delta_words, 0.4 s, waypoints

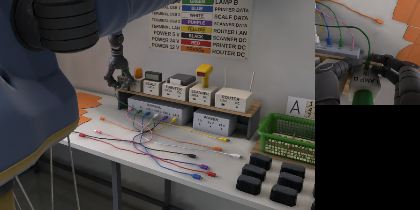R -198 508 1633, 2 99 13, -92 -3 39, 22, tips 0 -23 159, 15 21 160, -15 21 160. Base. Camera 662, 0 35 94, 100 0 0

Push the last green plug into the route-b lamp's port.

R left 6 up 17 near 10 tipaway 0 close 1t500501500i500500500m500500500 B500500500
